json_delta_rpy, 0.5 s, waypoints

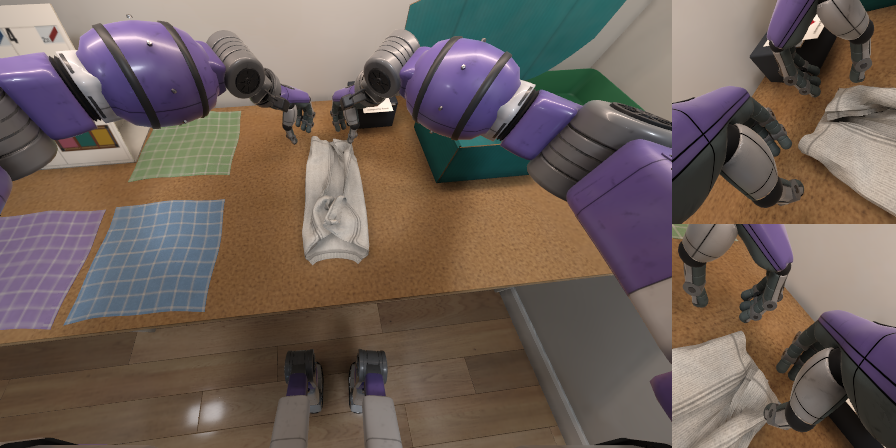R 641 -23 52, 0 0 -100, 86 50 0, 36, tips 15 22 124, 21 72 125, 4 73 125, -13 72 121. L 637 90 52, 0 0 -100, -85 53 0, 36, tips 15 -22 124, 21 -72 125, 4 -73 125, -13 -73 121. Base. Head 0 62. Camera 170 0 444, 47 0 -88, 0 -100 0

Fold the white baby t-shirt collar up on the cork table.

{"right": {"position": {"x": 1.4, "y": 4.3, "z": -35.0}, "rotation": {"roll": -1.8, "pitch": 3.0, "yaw": -0.5}, "thumb": {"thumb_x": 0.2, "thumb_y": 0.6, "thumb_z": 0.0}, "ring": {"ring_x": 0.0, "ring_y": 0.1, "ring_z": 0.0}}, "left": {"position": {"x": -0.2, "y": 0.5, "z": 0.3}, "rotation": {"roll": 0.0, "pitch": -0.1, "yaw": 0.0}, "thumb": {"thumb_x": 0.2, "thumb_y": -0.5, "thumb_z": 0.0}, "index": {"index_x": -0.1, "index_y": 0.7, "index_z": 0.0}, "middle": {"middle_x": 0.0, "middle_y": -0.1, "middle_z": 0.0}, "ring": {"ring_x": 0.0, "ring_y": 0.1, "ring_z": 0.0}}, "base": {"forward": 0.0, "left": -0.2, "turn_left": 0.0}}
